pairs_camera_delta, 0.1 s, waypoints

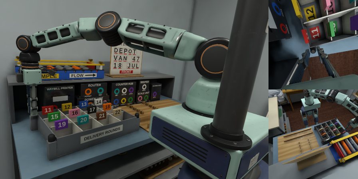R -446 89 749, -9 97 23, 67 23 -71, 32. Base. Camera 1171, 9 -97 -23

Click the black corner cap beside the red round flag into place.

position x=+1 y=-14 z=-3 rotation rx=-0.2 ry=+0.4 rz=-0.1 | base forward=+0 left=+1 turn_left=+0.0
